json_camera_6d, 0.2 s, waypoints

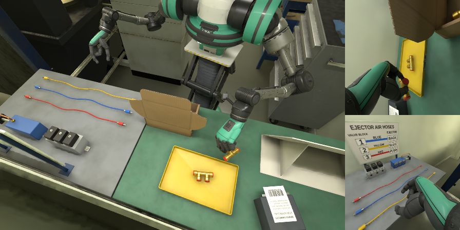R -364 -287 901, 19 90 38, -96 26 -13, 25, tips 15 19 125, 15 74 126, 6 43 74, -10 41 66, -21 39 59. L 221 133 691, 31 80 52, 86 -47 21, 6, tips 16 -32 123, 16 -62 125, 6 -45 63, -11 -43 56, -22 -42 51. Base. Camera 783, -3 -55 -84
{"right": {"position": [-0.364, -0.287, 0.901], "rotation": [0.214, 0.342, -0.915, -0.958, 0.256, -0.128], "gripper": 0.025, "thumb": [0.015, 0.019, 0.125], "index": [0.015, 0.074, 0.126], "middle": [0.006, 0.043, 0.074], "ring": [-0.010, 0.041, 0.066], "little": [-0.021, 0.039, 0.059]}, "left": {"position": [0.221, 0.133, 0.691], "rotation": [-0.408, -0.386, 0.828, 0.860, -0.468, 0.205], "gripper": 0.006, "thumb": [0.016, -0.032, 0.123], "index": [0.016, -0.062, 0.125], "middle": [0.006, -0.045, 0.063], "ring": [-0.011, -0.043, 0.056], "little": [-0.022, -0.042, 0.051]}, "base": [0.000, 0.000, 0.000]}

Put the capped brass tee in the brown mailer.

{"right": {"position": [-0.364, -0.287, 0.901], "rotation": [0.213, 0.343, -0.915, -0.958, 0.255, -0.128], "gripper": 0.024, "thumb": [0.015, 0.019, 0.125], "index": [0.015, 0.074, 0.126], "middle": [0.006, 0.044, 0.074], "ring": [-0.010, 0.041, 0.065], "little": [-0.022, 0.040, 0.059]}, "left": {"position": [0.217, 0.082, 0.708], "rotation": [-0.291, -0.511, 0.809, 0.923, -0.371, 0.097], "gripper": 0.000, "thumb": [0.019, -0.062, 0.111], "index": [0.021, -0.033, 0.111], "middle": [0.006, -0.044, 0.063], "ring": [-0.011, -0.044, 0.055], "little": [-0.021, -0.041, 0.051]}, "base": [0.000, 0.000, 0.000]}
